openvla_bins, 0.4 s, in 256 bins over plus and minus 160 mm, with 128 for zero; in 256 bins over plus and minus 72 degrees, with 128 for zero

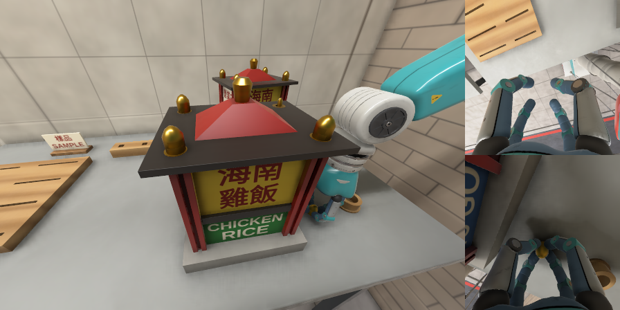R 178 119 343, -10 84 54, 99 12 0, 12, tips 0 -13 122, 13 0 120, 0 13 122, -14 0 120. L -422 -32 30, 0 82 57, 83 -32 46, 38, tips 0 26 123, 26 0 123, 0 -26 123, -26 0 123. Base. Head -8 35. Camera 308, 0 -82 -57

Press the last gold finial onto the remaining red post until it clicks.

132 88 101 128 128 128 0 128 128 128 128 128 128 128 128 128 128 128 128 128 128 128 128 128 128 77 128 128 128 128 128 128 128 128 128 128 128 128 128 128 128 128 128
